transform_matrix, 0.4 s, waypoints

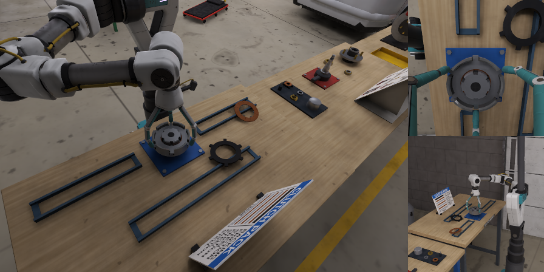R 479 -178 73, 0 0 -100, 88 -48 0, 130, tips 0 -71 200, 61 36 199, -62 36 199. Base. Camera 894 -400 621, -49 43 -76, 59 80 8
matrix: 0.483 0.876 0.003 0.479 0.876 -0.483 0.002 -0.178 0.003 0.002 -1.000 0.073; gripper: 0.130; thumb: 0.000 -0.071 0.200; index: 0.061 0.036 0.199; middle: -0.062 0.036 0.199
base: 0.000 0.000 0.000

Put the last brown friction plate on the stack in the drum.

matrix: 0.468 0.884 -0.010 0.480 0.884 -0.468 0.007 -0.155 0.002 -0.012 -1.000 0.104; gripper: 0.113; thumb: 0.000 -0.067 0.200; index: 0.056 0.032 0.199; middle: -0.056 0.033 0.199
